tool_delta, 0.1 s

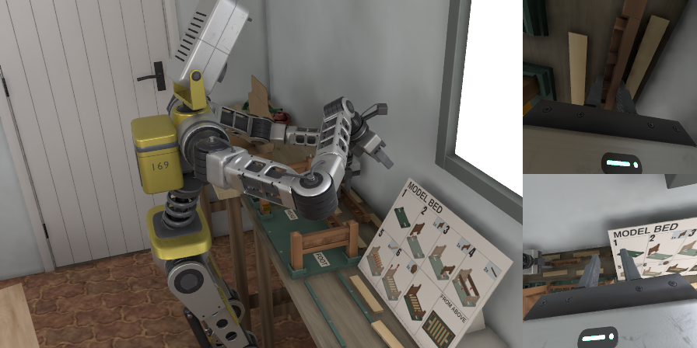R 287 617 1295, 60 77 23, 36 0 -93, 36. L 235 928 1691, 0 100 1, 96 0 27, 23. Base. Camera 933, -3 44 90, 100 6 0

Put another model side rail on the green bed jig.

R500500500 L500497478500500500477 B500500500
